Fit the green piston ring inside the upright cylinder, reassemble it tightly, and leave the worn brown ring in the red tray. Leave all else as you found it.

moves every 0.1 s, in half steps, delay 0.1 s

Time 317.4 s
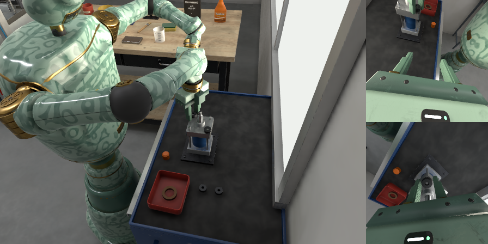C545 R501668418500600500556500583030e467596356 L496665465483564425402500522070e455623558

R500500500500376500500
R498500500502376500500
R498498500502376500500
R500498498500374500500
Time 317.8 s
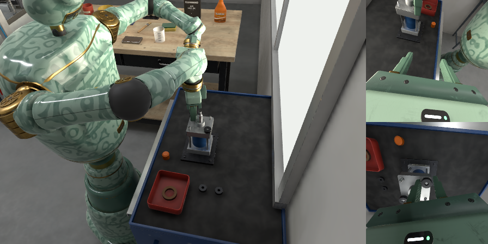C545 R501669418500600500470500595030e467595357 L496665465483564425402500522070e455623558

R500498500500374500500
R498500500502374500500
R498500500502376500500
R500500498500376500500
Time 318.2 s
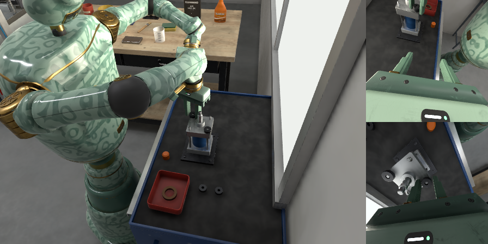C545 R501669418500600500407500536030e467594357 L496665466483564425402500522070e455623558

R500500500500376500500
R500498500502374500500
R498498500502374500500
R498498500500374500500
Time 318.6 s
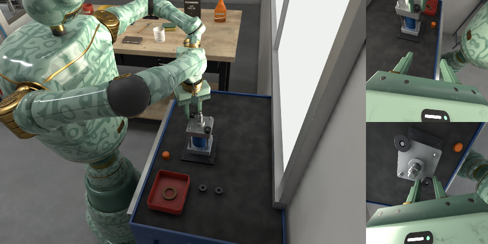C545 R502669418500600500414500449030e466594357 L496665466483564425402500522070e455623558

R498500500500376500500
R500500500500376500500
R500500500500386500484
R500498500500440500500
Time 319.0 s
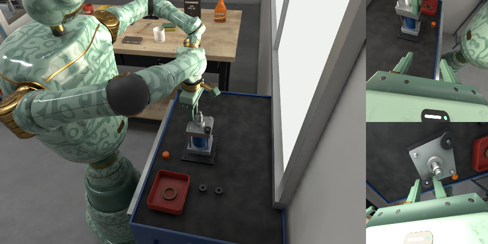C545 R501669418500600500485500401030e466593358 L496665465483564425402500522070e455623558

R498498500500506500500
R498498500500566500500
R498498500500604500500
R498498500500622500500
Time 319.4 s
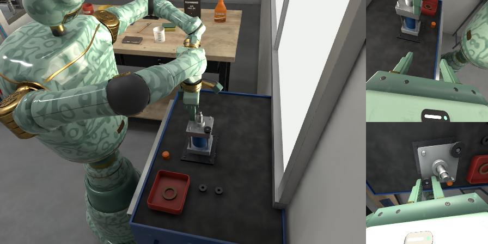C545 R501669418500600500472500404024e466593358 L496665465483564425402500522070e455623558

R498498500500626500500
R498498500500626500500
R498498500500626500500
R498498500500624500500
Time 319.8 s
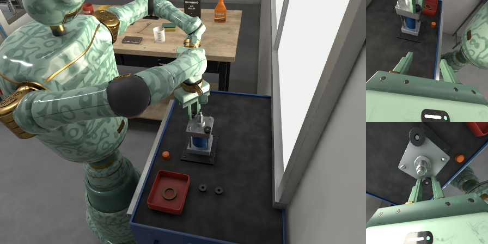C545 R502669418500600500407500462024e467594357 L496665465483564425402500522070e455623558

R498498500498624500500
R498498500498626500500
R498498500498626500500
R498498500500626500500
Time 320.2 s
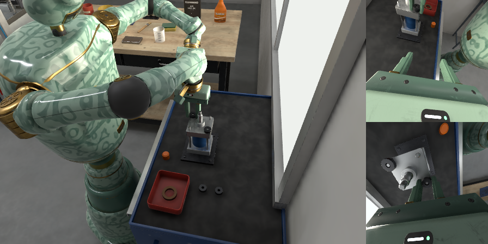C545 R502669418500600500413500549024e467595357 L496665465483564425402500522070e455623558

R498498500500626500500
R498498500498626500500
R498498500498624500500
R498498500498624500500
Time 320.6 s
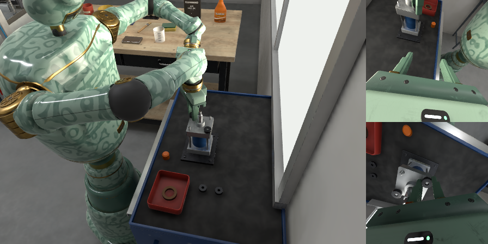C545 R502669418500600500484500599024e467596357 L496665465483564425402500522070e455623558

R498498502498626500500
R498498502498626500500
R498498502498624500500
R498498502500624500500e500500500
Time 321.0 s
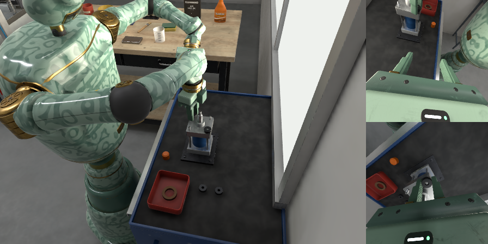C545 R502669418500600500567500574024e467598356 L496665465483564425402500522070e455623558

R498498502500624500500
R498498502500626500500
R498498502500618500500
R498498502500576500500
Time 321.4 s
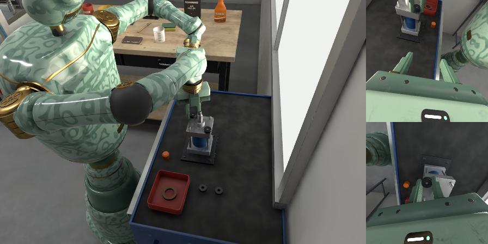C545 R502669417500600500600500494024e467598356 L496665465483564425402500522070e455623558

hold
hold
R498498502500500500500
hold
R498498502500496500510
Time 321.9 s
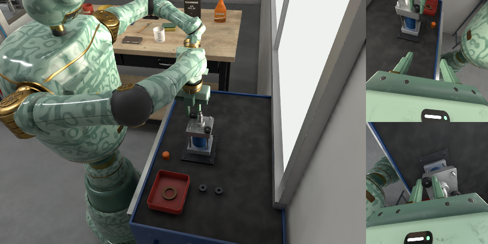C545 R502669417500600500596500471024e467599355 L496665465483564425402500522070e455623558

R498498502500484500506
R498498502500464500500
R500500500500432500500
R500500498500402500500
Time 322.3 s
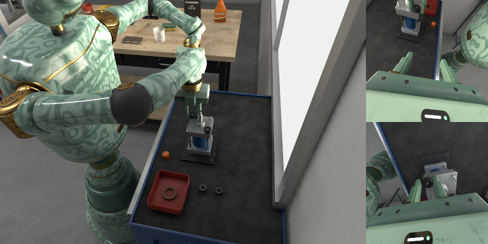C545 R501669418500600500600500497030e467598356 L496665466483564425402500522070e455623558

R500500498500388500500
R498498500500384500500
R498498502500384500500
R500500500502384500500
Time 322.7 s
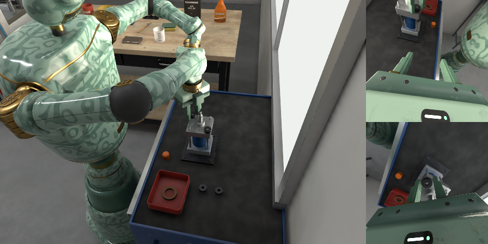C545 R501669418500600500570500571030e467596357 L496665465483564425402500522070e455623558

R500500500502384500500
R500500498500384500500
R498498500500384500500
R498498500500384500500
